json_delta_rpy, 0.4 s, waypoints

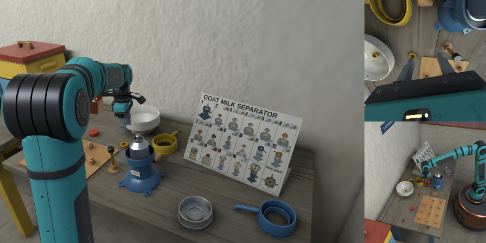R 668 272 153, 0 0 -100, -94 -33 0, 58. Camera -103 -331 724, 79 35 -50, 41 -91 0

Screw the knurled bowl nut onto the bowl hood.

{"arm": {"position": {"x": 46.8, "y": 58.1, "z": -60.8}, "rotation": {"roll": 0.0, "pitch": -0.3, "yaw": 34.0}}}
